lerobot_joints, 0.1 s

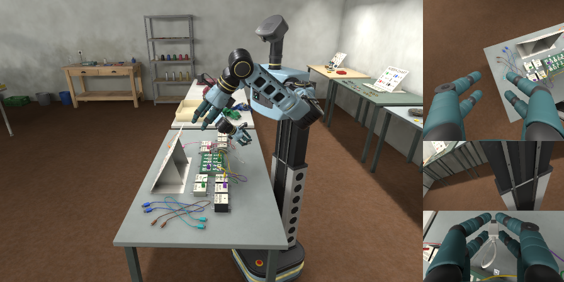R joints 47 41 -92 119 96 -95 14, 123 -121 228, -78 -10 -62, 20 90 -40, 5, tips 19 -11 131, 19 11 131, -19 15 132, -19 -15 132. L joints 87 57 -46 71 -88 99 -119, 575 363 592, 39 -40 -83, -71 -70 0, 40, tips 19 28 131, 19 -28 131, -19 -28 131, -19 28 131. Torso joints 900. Base. Camera 843 1105 888, -33 -84 -43, -93 38 -2
{"right_j1.pos": 46.6, "right_j2.pos": 40.7, "right_j3.pos": -91.9, "right_j4.pos": 119.3, "right_j5.pos": 95.7, "right_j6.pos": -95.4, "right_j7.pos": 14.2, "right_grip.pos": 5, "right_thumb_x.pos": 18.6, "right_thumb_y.pos": -10.9, "right_thumb_z.pos": 130.9, "right_index_x.pos": 18.6, "right_index_y.pos": 10.7, "right_index_z.pos": 131.2, "right_middle_x.pos": -18.6, "right_middle_y.pos": 15.0, "right_middle_z.pos": 132.4, "right_ring_x.pos": -18.6, "right_ring_y.pos": -15.0, "right_ring_z.pos": 132.4, "left_j1.pos": 86.7, "left_j2.pos": 56.7, "left_j3.pos": -46.0, "left_j4.pos": 71.2, "left_j5.pos": -87.7, "left_j6.pos": 99.2, "left_j7.pos": -119.3, "left_grip.pos": 36, "left_thumb_x.pos": 18.6, "left_thumb_y.pos": 28.3, "left_thumb_z.pos": 131.3, "left_index_x.pos": 18.6, "left_index_y.pos": -28.1, "left_index_z.pos": 131.4, "left_middle_x.pos": -18.6, "left_middle_y.pos": -27.9, "left_middle_z.pos": 131.0, "left_ring_x.pos": -18.6, "left_ring_y.pos": 27.9, "left_ring_z.pos": 130.8, "t1.pos": 899.9, "forward.pos": 0.0, "left.pos": 0.0, "turn_left.pos": 0.0}

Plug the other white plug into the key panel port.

{"right_j1.pos": 52.2, "right_j2.pos": 35.4, "right_j3.pos": -91.7, "right_j4.pos": 116.5, "right_j5.pos": 91.0, "right_j6.pos": -99.0, "right_j7.pos": 31.0, "right_grip.pos": 5, "right_thumb_x.pos": 18.6, "right_thumb_y.pos": -10.9, "right_thumb_z.pos": 131.0, "right_index_x.pos": 18.6, "right_index_y.pos": 11.4, "right_index_z.pos": 131.4, "right_middle_x.pos": -18.6, "right_middle_y.pos": -12.0, "right_middle_z.pos": 118.4, "right_ring_x.pos": -18.6, "right_ring_y.pos": 13.0, "right_ring_z.pos": 117.4, "left_j1.pos": 86.6, "left_j2.pos": 56.8, "left_j3.pos": -45.9, "left_j4.pos": 71.2, "left_j5.pos": -87.6, "left_j6.pos": 99.3, "left_j7.pos": -119.3, "left_grip.pos": 36, "left_thumb_x.pos": 18.6, "left_thumb_y.pos": 28.3, "left_thumb_z.pos": 131.3, "left_index_x.pos": 18.6, "left_index_y.pos": -28.1, "left_index_z.pos": 131.4, "left_middle_x.pos": -18.6, "left_middle_y.pos": -27.8, "left_middle_z.pos": 131.4, "left_ring_x.pos": -18.6, "left_ring_y.pos": 27.6, "left_ring_z.pos": 131.0, "t1.pos": 899.9, "forward.pos": 0.1, "left.pos": 0.0, "turn_left.pos": 0.0}
